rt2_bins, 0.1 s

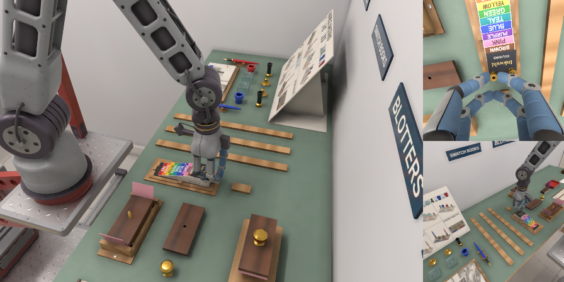R 683 107 907, 8 -1 -100, 14 99 0, 9, tips 19 -11 147, 18 13 146, -18 6 144, -18 -6 144. Base. Camera 845 -433 1498, -22 73 -65, 96 29 0

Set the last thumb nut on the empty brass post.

0 127 125 128 128 128 85 255 128 128 128 128 128 128 128 128 128 128 128 128 128 128 128
